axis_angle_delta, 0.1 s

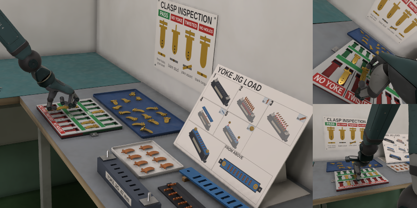R 256 -358 26, 10 3 -99, 31 -95 0, 25, tips 16 19 107, 16 74 107, 6 44 65. Base. Camera -1359 -509 672, 93 -11 -35, -10 -99 6

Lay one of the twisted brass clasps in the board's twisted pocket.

position: -0.6 1.7 -0.5; rotation: 0.27 0.73 0.63 0.5; gripper: 1.0; thumb: 0.0 0.3 -0.1; index: 0.0 -0.3 0.0; middle: 0.0 0.0 0.0
